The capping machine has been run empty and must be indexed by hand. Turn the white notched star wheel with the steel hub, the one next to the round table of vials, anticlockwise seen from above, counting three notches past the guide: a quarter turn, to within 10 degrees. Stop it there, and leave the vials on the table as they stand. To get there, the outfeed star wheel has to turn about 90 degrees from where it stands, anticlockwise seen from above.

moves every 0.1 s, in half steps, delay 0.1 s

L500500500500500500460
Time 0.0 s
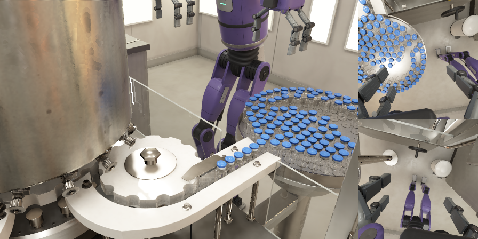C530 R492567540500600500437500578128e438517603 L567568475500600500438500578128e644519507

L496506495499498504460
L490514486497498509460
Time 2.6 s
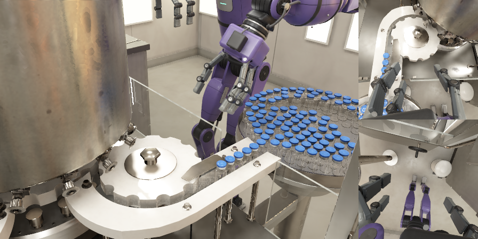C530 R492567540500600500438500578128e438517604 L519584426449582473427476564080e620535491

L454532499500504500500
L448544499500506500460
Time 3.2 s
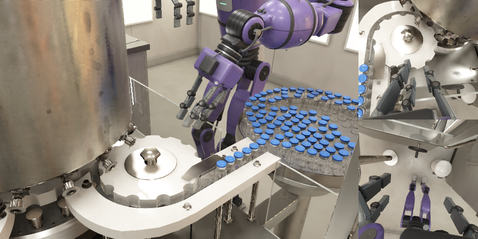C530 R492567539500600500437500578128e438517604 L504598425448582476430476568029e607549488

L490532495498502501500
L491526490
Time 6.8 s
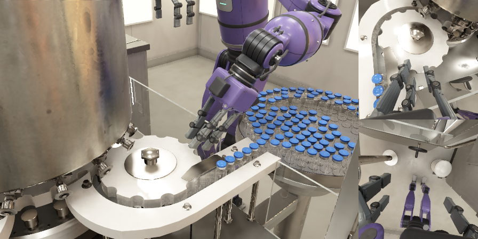C530 R492567540500600500437500578128e438517603 L510604413445582485443476578029e599553487

hold
L490510495
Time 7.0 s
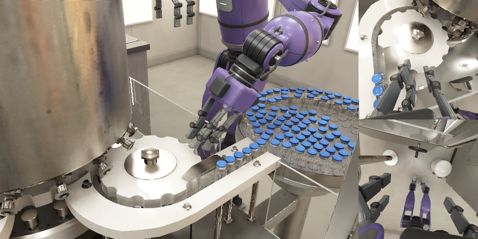C530 R492567540500600500438500578128e438517603 L510604413445582485442476578029e599553487

L482520489
L479518492
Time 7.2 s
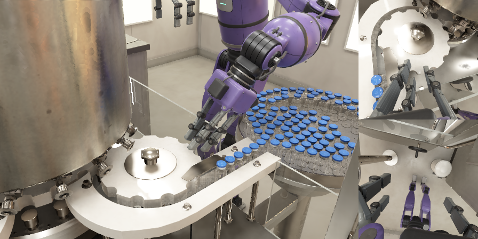C530 R492567540500600500438500578128e438517604 L508606412445582485443476578029e596554486

L484508496
L489500505
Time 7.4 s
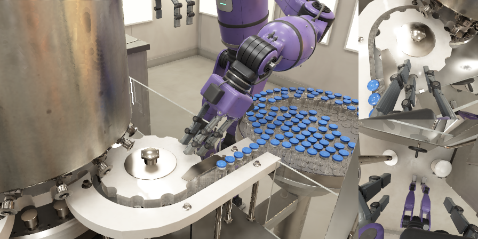C530 R492567539500600500438500578128e438517603 L507607412445582485442476578029e594555486

L493500512498496501500
L492500515498494501500
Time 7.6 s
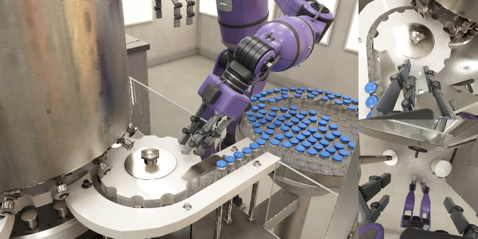C530 R492567540500600500437500578128e438517603 L506607412445582485442476578029e594555486

L487500520501492502500
L477500530502490501500
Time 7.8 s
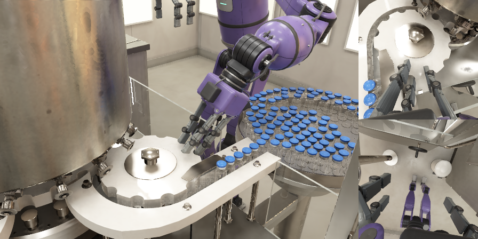C530 R492567539500600500437500578128e438517604 L506607413446582482440477576030e596555487

L467500537502490501500e508496500
L458500542503490503500
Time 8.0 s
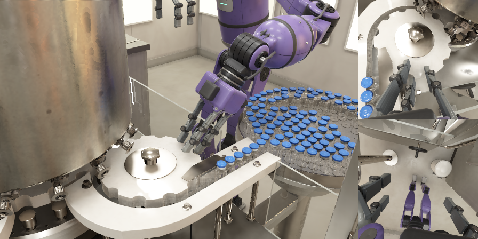C530 R492567539500600500438500578128e438517603 L504607416448583478435478573031e598554487

L452500541504488505500
L449500538504488505500
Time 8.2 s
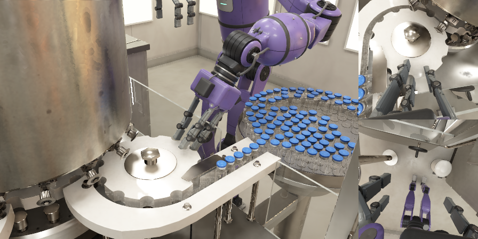C530 R492567539500600500438500578128e438517603 L502607419449583476432478571031e599554487

L446500530504488505500
L447498524502486506500
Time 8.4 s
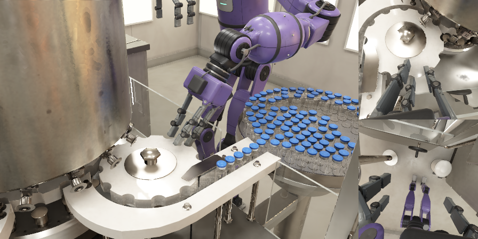C530 R492566540500600500438500578128e438517603 L498607422450583474429478567030e598554487

L447498520502486506500
L450498515502488506500
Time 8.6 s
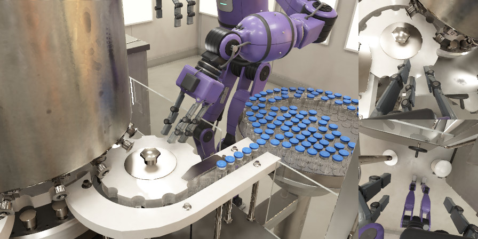C530 R492566540500600500438500578128e438517603 L494607425452583472425478562030e596555486

L453498510499490504500
L459498504499492504500
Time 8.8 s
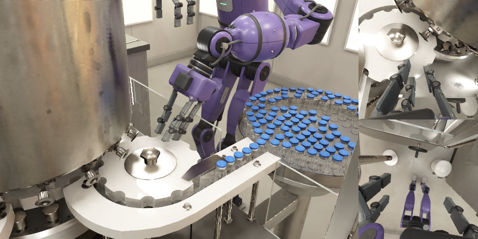C530 R492566540500600500438500578128e438517603 L490607426453583470422477559029e593556486

L467498501499494504500
L477498499499496504500
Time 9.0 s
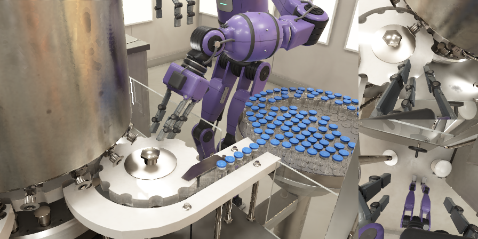C530 R492566540500600500438500578128e438517603 L487607427454583469421477556029e590556486

L485500498
L491500498
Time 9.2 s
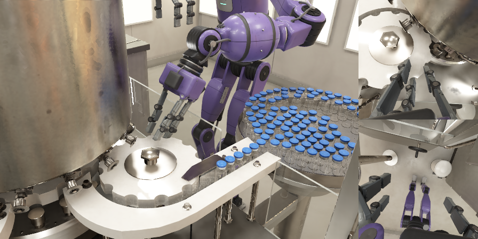C530 R492566540500600500437500578128e438517603 L485607427453582468420476555029e588557486

hold
hold
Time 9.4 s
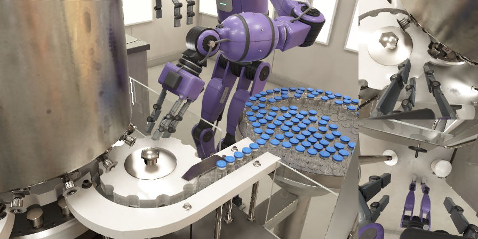C530 R492566540500600500437500578128e438517603 L485607427453582468420476555029e588557486

L500494508
L507486517
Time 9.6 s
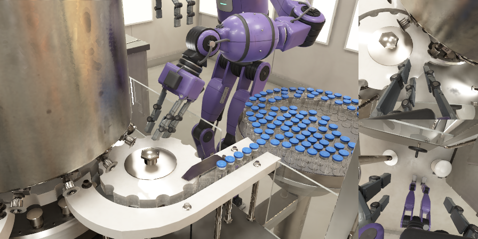C530 R492567540500600500437500578128e438517603 L485607427453582468420476555029e588557486

L518472518500504500500
L531458514500506500540
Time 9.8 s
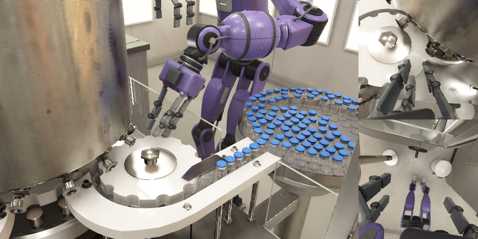C530 R492567539500600500438500578128e438517603 L486605429453582468421476556029e590557486

L548446509500508500540
L564444504500508500540
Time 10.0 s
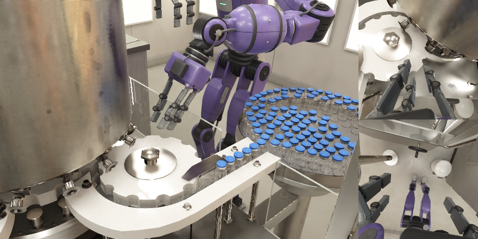C530 R492567540500600500437500578128e438517603 L490600431452582469422476558029e594554486

L579444500500510500540
L591448496502510499540e581434514
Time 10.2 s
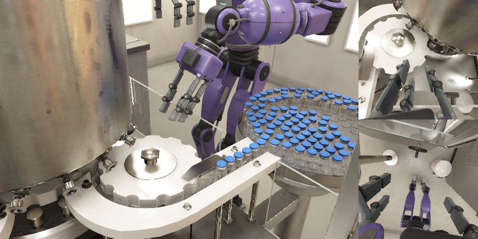C530 R492567540500600500438500578128e438517603 L497594431451582470424476560042e601549486

L595454491502510499540
L597460488502510499540
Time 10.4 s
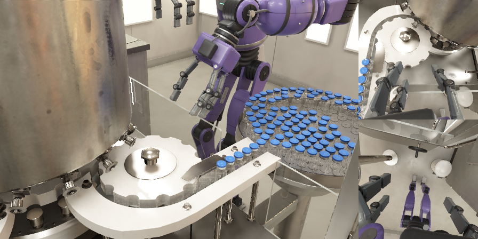C530 R492566540500600500438500578128e438517603 L507588431450582472426476563069e610542488

L593466489502510499540
L584470488500510500540
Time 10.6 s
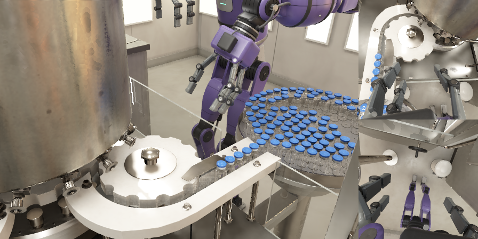C530 R492567540500600500438500578128e438517604 L518584429449582474428476566089e618535490

L568478490500508500531
L550484492500506500500
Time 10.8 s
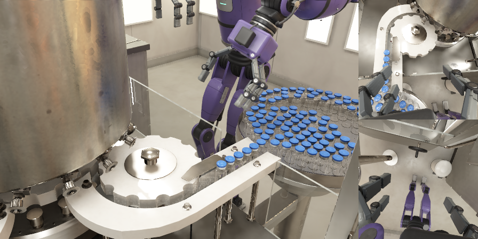C530 R492567540500600500438500578128e438517604 L528581428447582476431476569128e627526494

L525492495
hold
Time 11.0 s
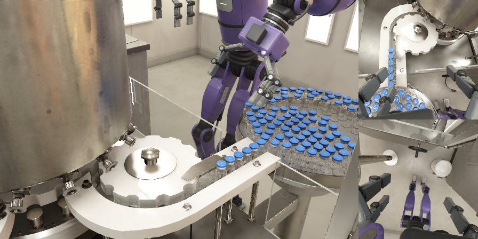C530 R492567540500600500438500578128e438517604 L531579427447582477432476569128e628525495

hold
hold
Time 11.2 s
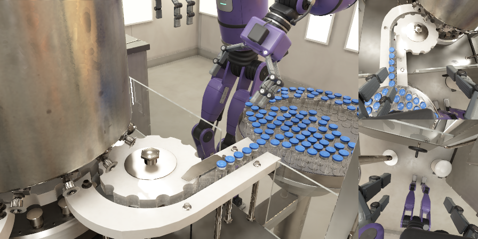C530 R492567539500600500438500578128e438517603 L531580427447582477432476569128e628525496

hold
L502500499
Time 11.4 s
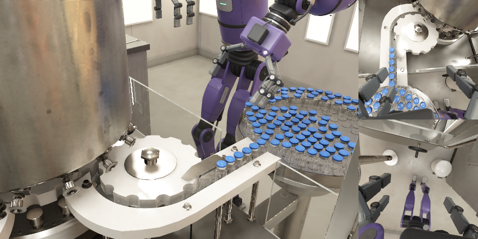C530 R492567540500600500437500578128e438517603 L531580427447582477432476569128e628525495

hold
L500500500
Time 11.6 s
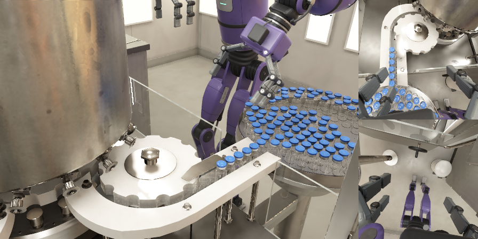C530 R492567540500600500437500578128e438517603 L531580427447582477432476569128e628525495

hold
hold
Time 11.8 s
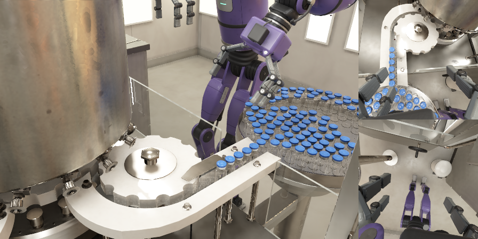C530 R492567540500600500437500578128e438517603 L531580427447582477432476569128e628524496

hold
hold
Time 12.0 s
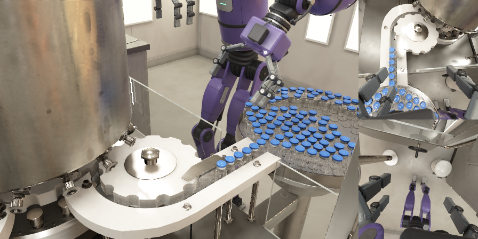C530 R492567540500600500437500578128e438517603 L531579427447582477432476569128e628524496

hold
hold
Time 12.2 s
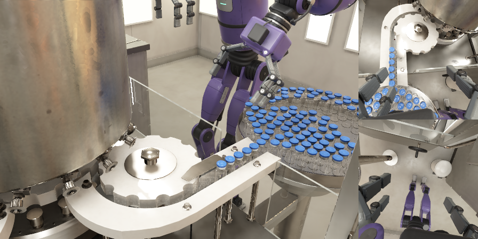C530 R492567540500600500438500578128e438517603 L531580427447582477432476569128e628524496

hold
hold
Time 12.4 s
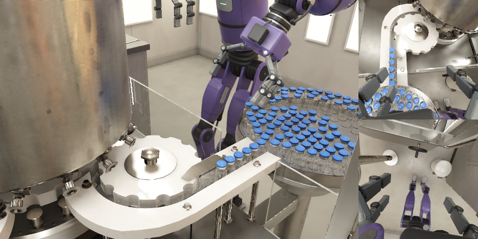C530 R492567540500600500438500578128e438517603 L531580427447582477432476569128e628524496

done
